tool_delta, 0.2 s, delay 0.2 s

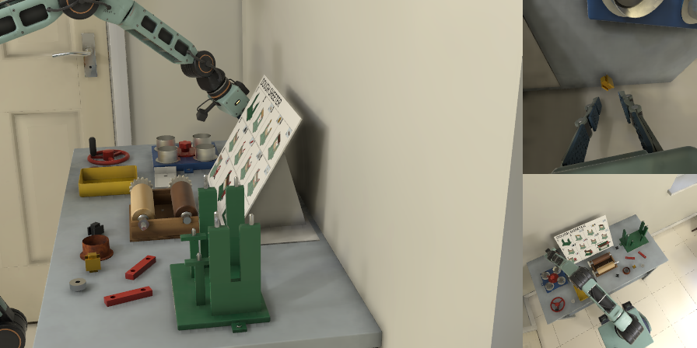R 0 583 1956, 57 76 31, -48 0 88, 41. Base. Camera 658, 0 33 94, 100 1 0

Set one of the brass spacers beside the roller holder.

R521501530499500499500 B500500500
